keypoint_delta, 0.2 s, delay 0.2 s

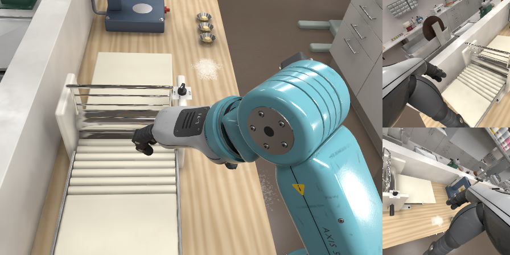R 266 255 691, 0 100 0, -75 0 66, 96, tips 15 -12 123, 21 106 124, 4 106 125. L 23 367 292, 13 95 29, 96 -4 -29, 96, tips 15 12 123, 21 -106 124, 4 -106 125. Camera 1749, 5 73 68, 100 -7 0

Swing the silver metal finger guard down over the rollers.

R500500501 L443576606503493520497503488
